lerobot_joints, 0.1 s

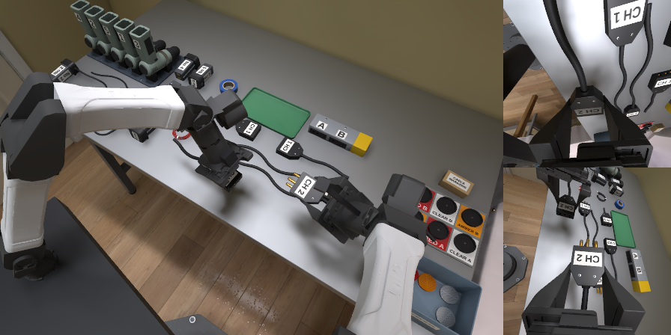R joints 12 47 67 41 49 100, 558 -43 940, 16 71 -68, 95 7 30, 54. L joints 15 34 85 50 71 -71, 487 172 866, 9 -36 -93, 100 5 8, 55. Camera 248 -155 1536, 38 36 -85, 68 -73 -1
{"right_j1.pos": 12.4, "right_j2.pos": 47.1, "right_j3.pos": 66.9, "right_j4.pos": 41.4, "right_j5.pos": 48.8, "right_j6.pos": 100.4, "right_grip.pos": 72, "left_j1.pos": 14.7, "left_j2.pos": 34.2, "left_j3.pos": 84.8, "left_j4.pos": 50.1, "left_j5.pos": 71.0, "left_j6.pos": -71.4, "left_grip.pos": 73}

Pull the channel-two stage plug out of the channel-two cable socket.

{"right_j1.pos": 13.1, "right_j2.pos": 48.8, "right_j3.pos": 64.0, "right_j4.pos": 42.1, "right_j5.pos": 47.1, "right_j6.pos": 100.0, "right_grip.pos": 59, "left_j1.pos": 12.7, "left_j2.pos": 39.0, "left_j3.pos": 84.9, "left_j4.pos": 48.1, "left_j5.pos": 64.9, "left_j6.pos": -76.4, "left_grip.pos": 60}
